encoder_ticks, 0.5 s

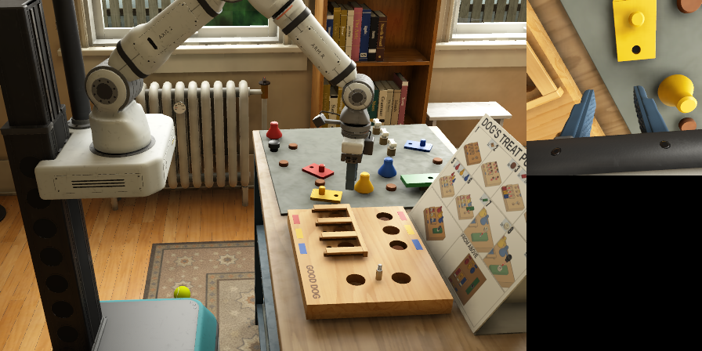R joints 12 45 92 -1 44 3, 608 -126 80, 0 0 -100, 26 97 0, 41. Torso joints 497. Base. Camera 364 -1428 751, 2 89 -45, 100 -2 0
2188,2566,3100,2039,2543,2087,41,497,0,0,2048

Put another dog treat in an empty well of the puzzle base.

2074,2477,3292,2049,2444,2041,41,497,0,0,2048
